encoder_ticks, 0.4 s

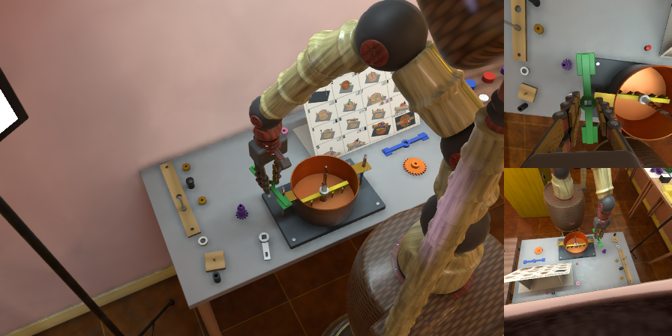R joints -16 6 37 104 1 33 18, 485 132 1002, 0 1 -100, -6 -100 -1, 27. Torso joints 313. Camera -149 565 2067, 52 -31 -79, -59 -81 -7
1870,2113,2467,3231,2060,2423,2254,27,313

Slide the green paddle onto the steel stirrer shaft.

1993,2034,2461,3302,2054,2443,2203,22,313
